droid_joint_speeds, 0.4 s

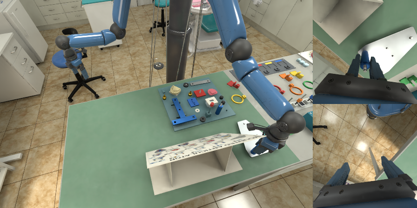R joints 24 15 88 0 -103 -24, 492 -397 111, 0 0 -100, 0 100 0, 94. L joints 55 41 38 0 -79 31, 406 686 72, 0 0 -100, -100 7 0, 30. Torso joints 815. Base. Camera 870 462 761, -51 -36 -79, -53 85 -4

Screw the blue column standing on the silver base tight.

[0.00, 0.00, 0.00, 0.00, 0.00, 0.00, 0.00, 0.00, 0.01, -0.04, 0.00, 0.02, 0.00, 0.78, 0.000, 0.000, 0.000, 0.000]
